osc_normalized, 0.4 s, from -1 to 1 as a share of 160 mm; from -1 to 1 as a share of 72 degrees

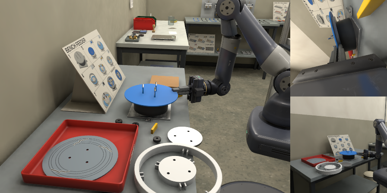R 484 102 70, 74 68 1, 1 1 -100, 3. Camera 216 1001 479, 37 -83 -42, -91 -42 1

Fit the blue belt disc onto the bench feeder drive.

[-0.001, -0.001, -0.009, -0.005, 0.002, 0.000, 0.67]
